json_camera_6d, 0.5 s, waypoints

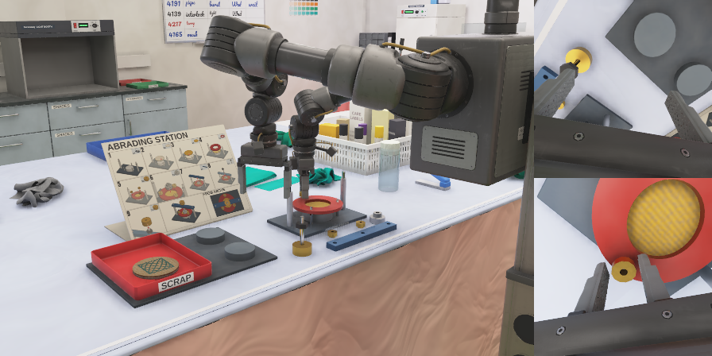R 115 45 1728, 2 96 28, 7 28 -96, 36. L -6 33 1427, 1 96 28, -93 -9 36, 110. Base. Camera 596, -2 -96 -28
{"right": {"position": [0.115, 0.045, 1.728], "rotation": [0.998, -0.034, 0.061, 0.068, 0.275, -0.959], "gripper": 0.036}, "left": {"position": [-0.006, 0.033, 1.427], "rotation": [-0.371, 0.260, -0.892, -0.929, -0.091, 0.360], "gripper": 0.110}, "base": [0.000, 0.000, 0.000]}

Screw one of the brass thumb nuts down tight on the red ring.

{"right": {"position": [0.115, 0.045, 1.728], "rotation": [0.299, -0.266, 0.916, 0.954, 0.066, -0.292], "gripper": 0.036}, "left": {"position": [-0.006, 0.034, 1.427], "rotation": [-0.371, 0.260, -0.892, -0.929, -0.091, 0.360], "gripper": 0.110}, "base": [0.000, 0.000, 0.000]}
